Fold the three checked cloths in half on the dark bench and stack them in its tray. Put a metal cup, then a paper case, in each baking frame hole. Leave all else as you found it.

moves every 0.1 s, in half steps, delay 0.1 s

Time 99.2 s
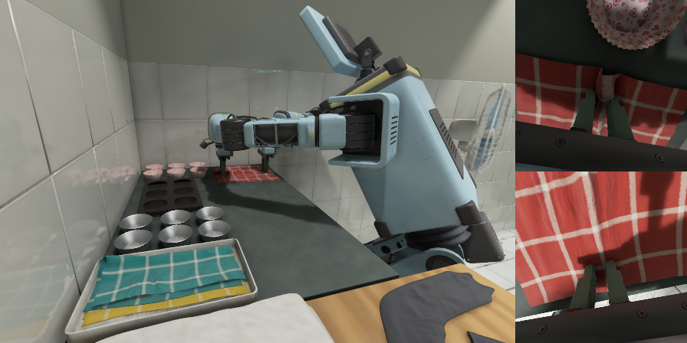C518 R514589523500600500473500596011e581528561 L465589510500600500472500596011e486530437

R499502502500500500500
hold
R499502502500500500497 L498504499500500500496
R499502502500500500497
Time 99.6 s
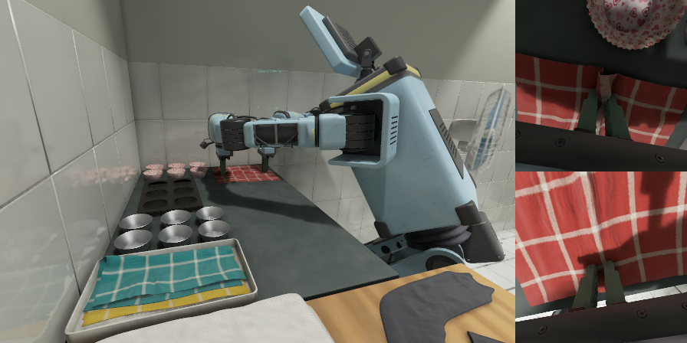C518 R514589523500600500473500596006e581528561 L465589510500600500472500596006e486530437

hold
hold
R498502499500500500495 L500504500500500500495
hold
hold
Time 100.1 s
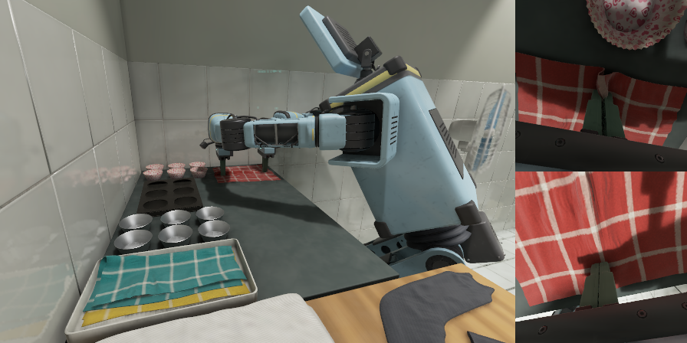C518 R514589524500600500473500596000e581528561 L465589510500600500472500596002e486530437

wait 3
R500498500
R500496500500500500516
R498492499
R498490499500500500533
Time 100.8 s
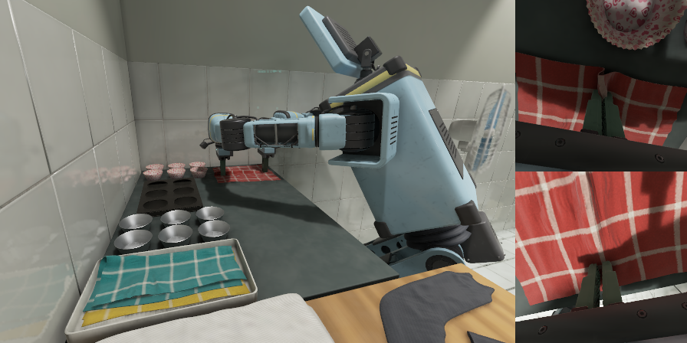C518 R514588524500600500473500596016e581528561 L465589510500600500472500596002e486530437

R500492500
R499496502500500500525
R499498504
R498500506
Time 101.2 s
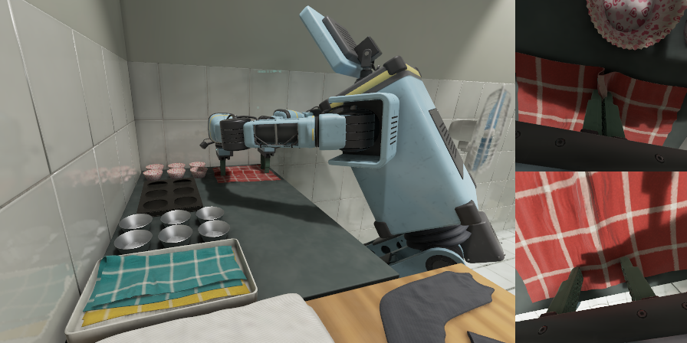C518 R513587524500600500473500596055e581527561 L465589510500600500472500596002e486530437

R499504504
hold
R500506500
R498508499
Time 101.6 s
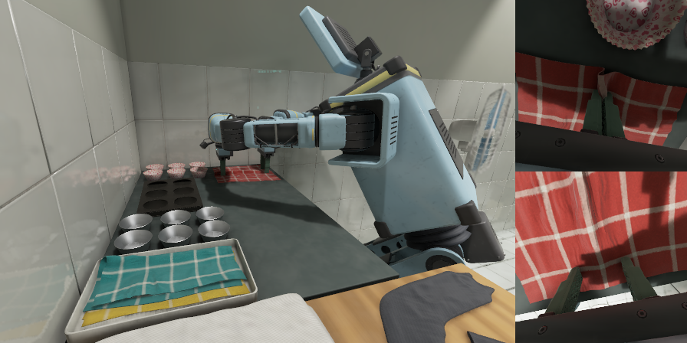C518 R513587524500600500473500596055e581527561 L465589510500600500472500596002e486530437

R498508499
R500506500
R499508502
R499508502
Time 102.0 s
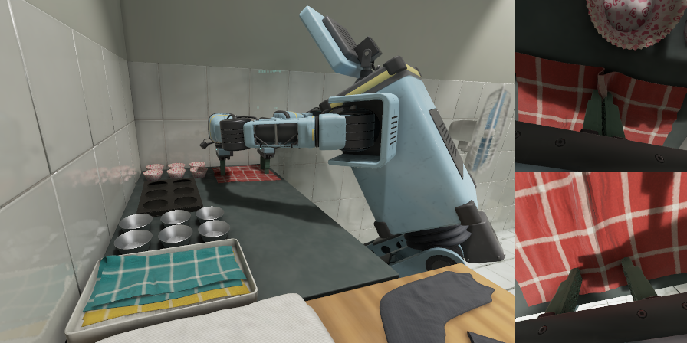C518 R513589524500600500473500596055e581528561 L465589510500600500472500596002e486530437

hold
hold
R499506502502500501493
hold
R499506502
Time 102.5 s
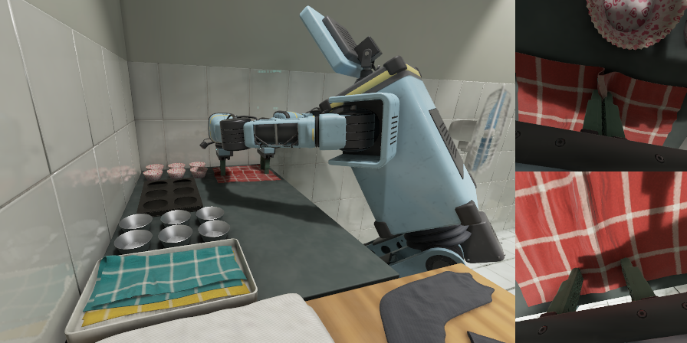C518 R513589524500600500472500596049e581528561 L465589510500600500472500596002e486530437

hold
R499506504500500500494
hold
hold
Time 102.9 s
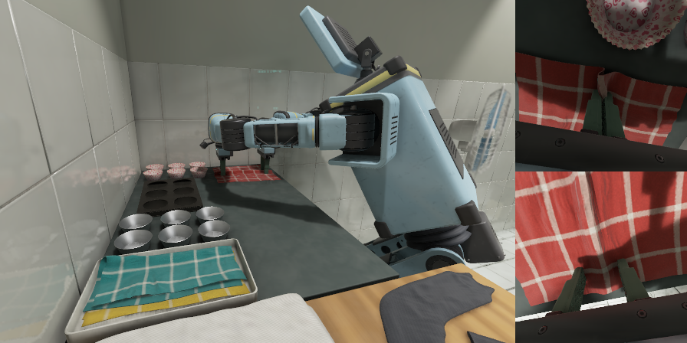C518 R513589524500600499472501596043e581528561 L465589510500600500472500596002e486530437

hold
R499506504502502501494
hold
hold
hold
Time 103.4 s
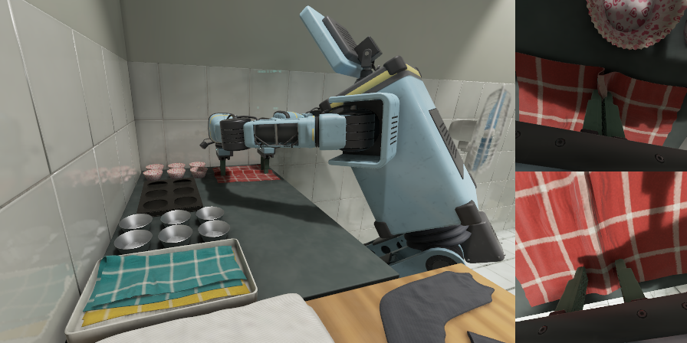C518 R513589524500600499473501596038e581528561 L465589510500600500472500596002e486530437

R499506502502500501494
hold
hold
R499506504
R499506504500500500494
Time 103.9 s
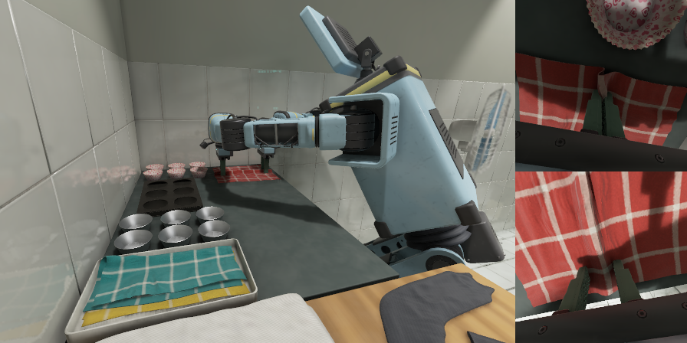C518 R513589524500600500473500596033e581528561 L465589510500600500472500596002e486530437

hold
hold
hold
R499506504502500501493
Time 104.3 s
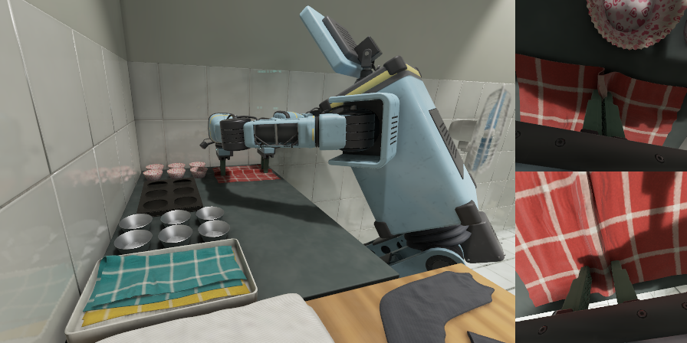C518 R513589524500600499473501596028e581528561 L465589510500600500472500596002e486530437

hold
hold
hold
R499506504502500501494
hold
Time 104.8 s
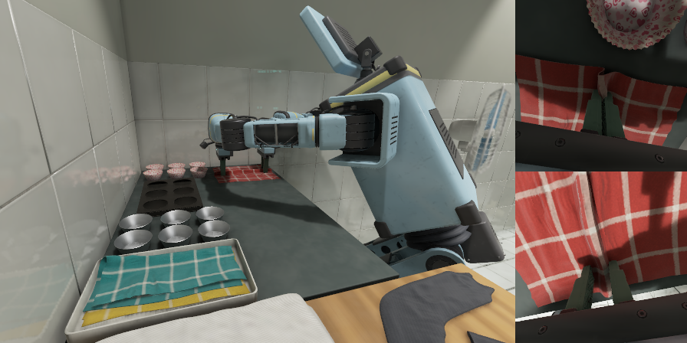C518 R513589524500600499473500596017e581528561 L465589510500600500472500596002e486530437

hold
hold
R499506504500500500493
hold
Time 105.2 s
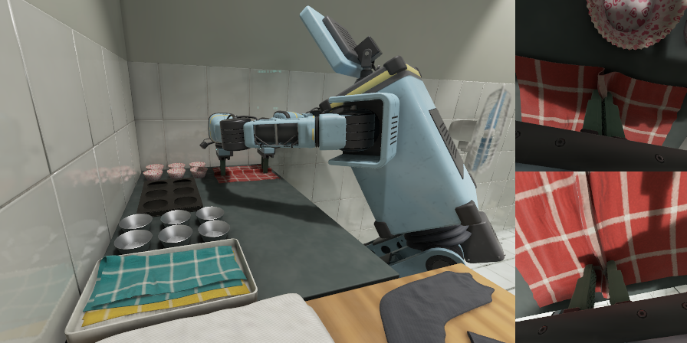C518 R513589524500600499472500596011e581528561 L465589510500600500472500596002e486530437

hold
R501506502
R501506502502500499497
hold
R499506502500500500500
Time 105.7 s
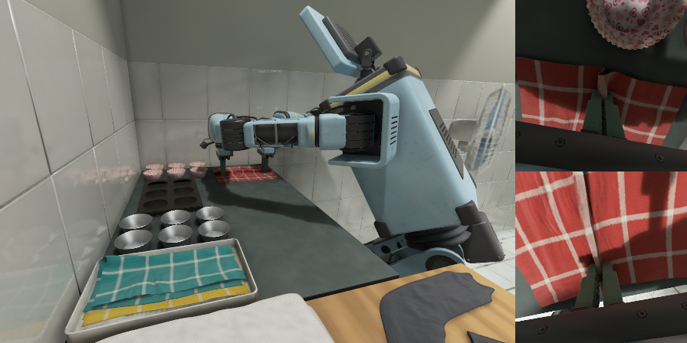C518 R513589524500600500472500596006e581528561 L465589510500600500472500596002e486530437

hold
hold
hold
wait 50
R500500500e498492499 L500498500
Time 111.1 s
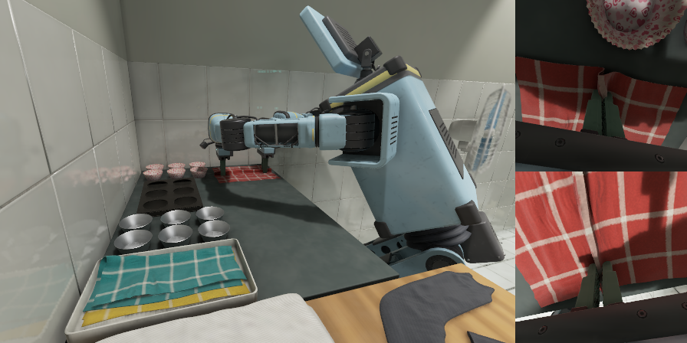C518 R513589524500600500472500596006e581528561 L465589510500600500472500596002e486530437

R500494500 L500492500
R500484500500500500495 L498482499
R502476501 L501474498
R502468499 L501468498
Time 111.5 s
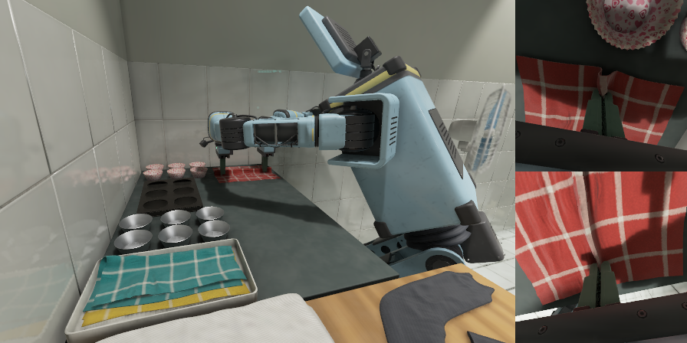C518 R513586524500600500472500596002e581526561 L465585510500600500472500596002e486528437

R501464496 L501466498
R502460494 L501462496
R502458492 L502458492
R503456490 L503456490
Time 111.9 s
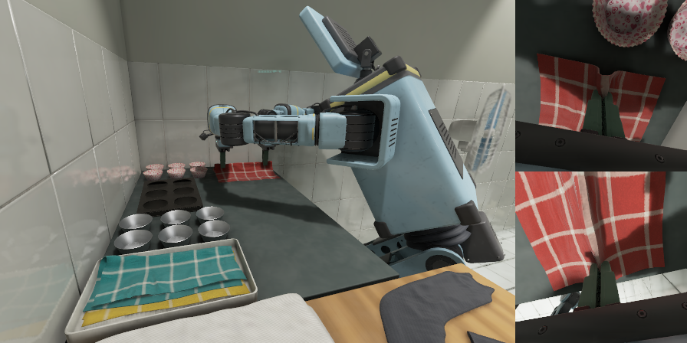C518 R514577523500600500472500596002e581522561 L465577509500600500473500596002e485524435

R503454488 L501454488
R505456485e495472494 L505456485
R506456481e494470492 L506458481
R506460479e496474493 L506460479
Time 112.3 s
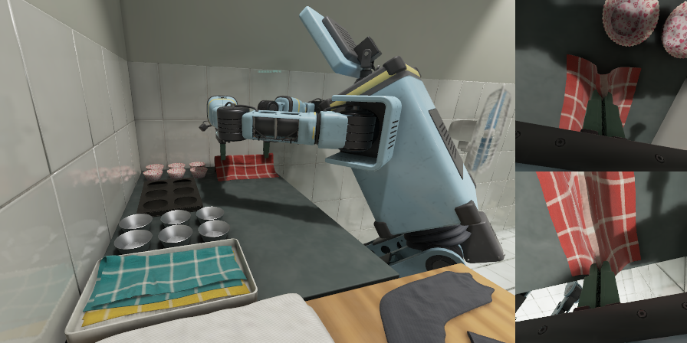C518 R514568520500600500472500596002e580516560 L466567506500600500472500596002e484520432

R507462475 L507464477
R508470473 L507470475
R508474473 L506474473
R508478473 L508478473
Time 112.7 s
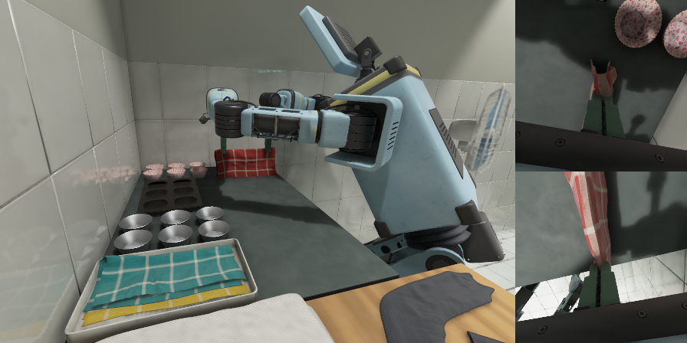C518 R516561515500600500472500596002e579512558 L467560501500600500472500596002e483517426

R508482471 L508482471
R508488471 L508488473
R508492473 L507492475
R506494479 L505496476
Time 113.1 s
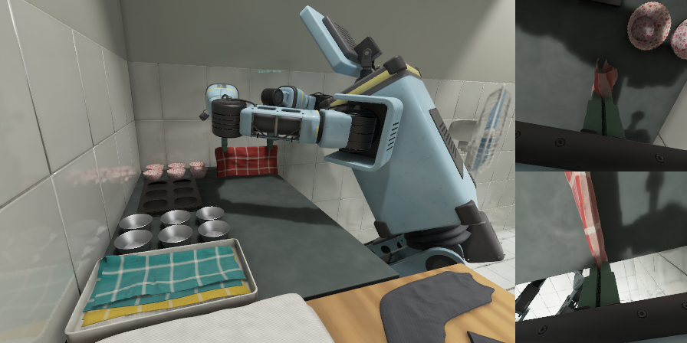C518 R518558509500600500472500596002e578511557 L469558496500600500472500596002e482516422

R506496481 L506496481
R505498485 L505498485
R503500488 L503500490
L500500494
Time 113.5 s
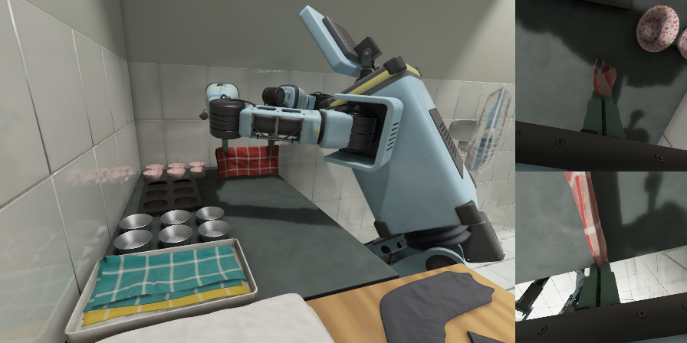C518 R519557505500600500472500596002e577511555 L470557491500600500472500596002e482516417

hold
L500500500
R500500500
hold
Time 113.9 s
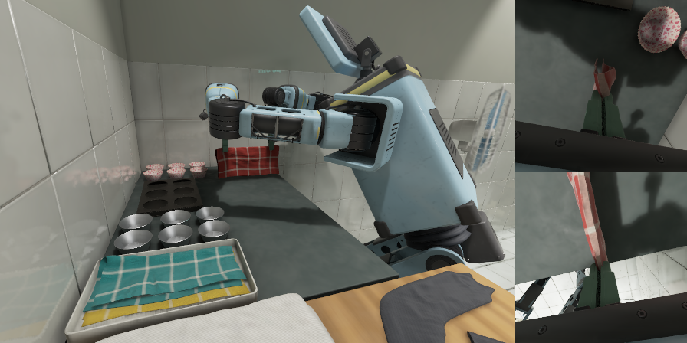C518 R519557505500600500472500596002e577511555 L470557491500600500472500596002e482516417

hold
hold
L498500499
hold
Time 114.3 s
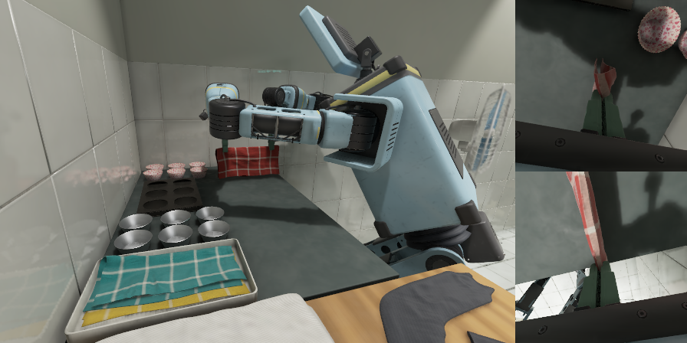C518 R519557505500600500472500596002e577511555 L470557491500600500473500596002e482516417

hold
hold
hold
hold
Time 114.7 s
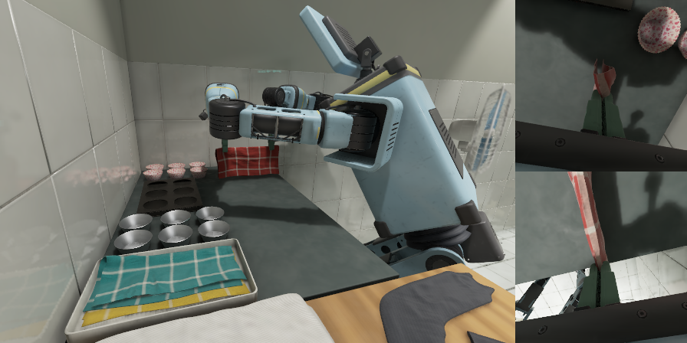C518 R519557505500600500472500596002e577511555 L470557491500600500473500596002e482516417

hold
R499502502 L499502502
R499506504 L498504506
R498508508 L498508508
R497510510 L497510510
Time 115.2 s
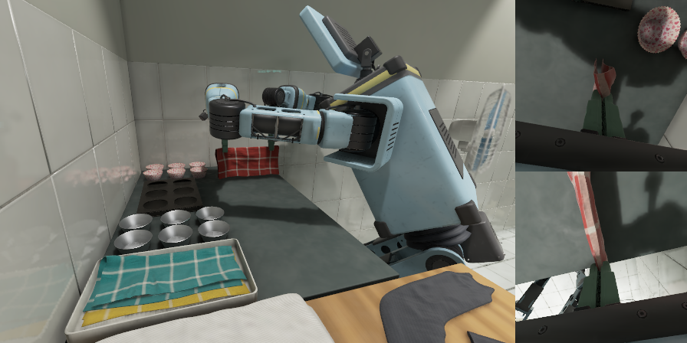C518 R518558506500600500472500596002e577511555 L470558492500600500473500596002e482516418

R497510512 L497512512
R496512513 L496512513
R495516517 L495514515
R496518520 L494516519
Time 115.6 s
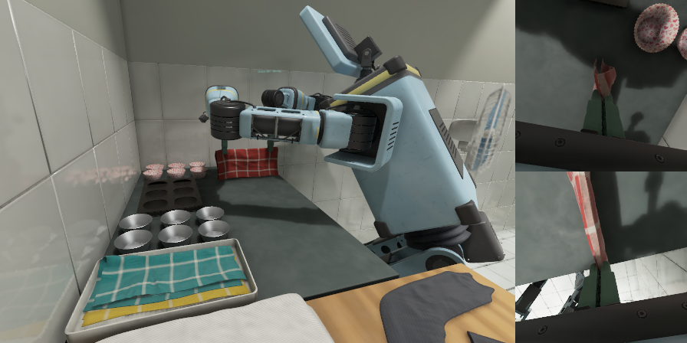C518 R518560508500600500472500596002e577513556 L469560494500600500472500596002e482517420

R495518524 L493518523
R493518525 L493520525
R492520527 L492522527
R492522529 L492524529
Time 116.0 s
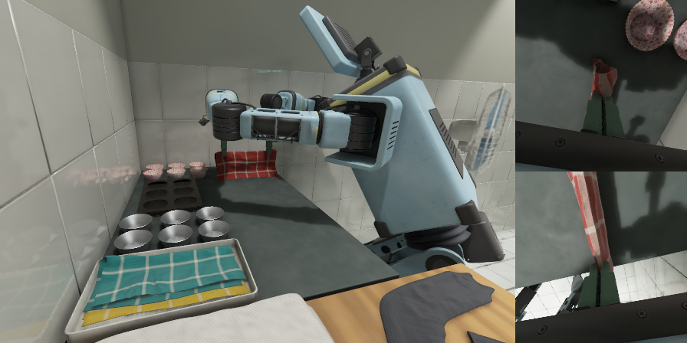C518 R516564513500600500472500596002e579516558 L468564499500600500472500596002e483519426

R491526531e509504511 L491526531
R490528533e509506511 L491526531
R490526533 L491528531
R491528531 L491528531
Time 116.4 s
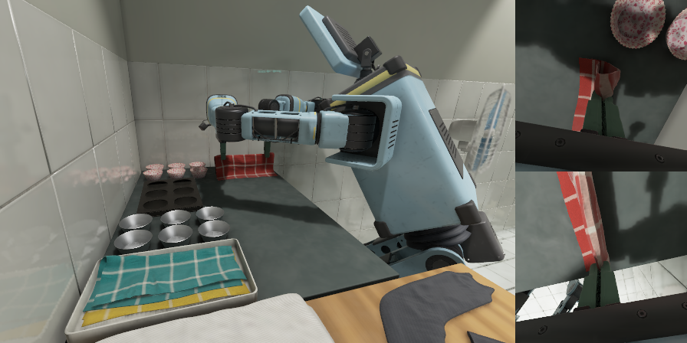C518 R514570520500600500472500596002e580518560 L466570506500600500472500596002e485522433

R492528529 L491528531
R493530529 L492530529
R492530527 L493530525
R493528525 L493530523
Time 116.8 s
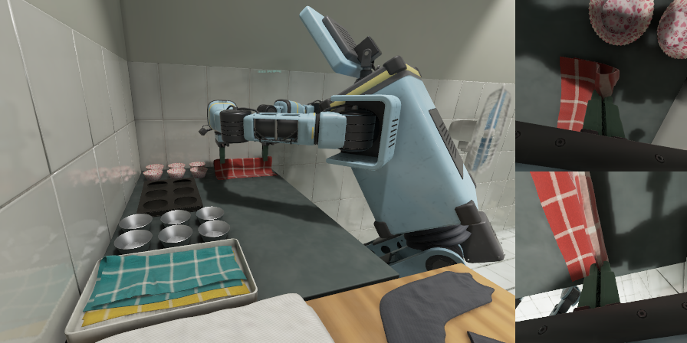C518 R513575526500600500472500596002e581520561 L464575512500600500473500596002e487524439

R494528521 L494528521
R495526517 L494526519
R495524515 L495522515
R496520513 L497520512
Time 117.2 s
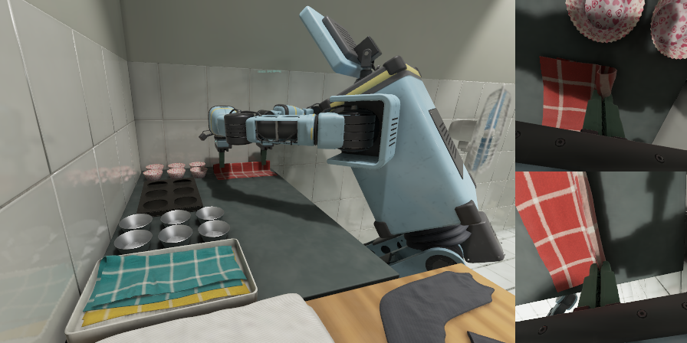C518 R511582530500600500472500596002e581524562 L463581516500600500472500596002e489526444

R497516510 L495518509
R498514508 L498514508
L499508504
hold
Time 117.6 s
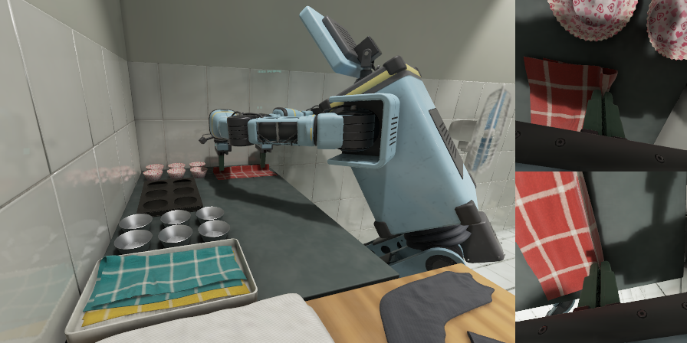C518 R511586533500600500472500596002e582526562 L462586519500600500473500596002e491528448

hold
L500500500
hold
R501496498 L500496500
R501490496 L501488498
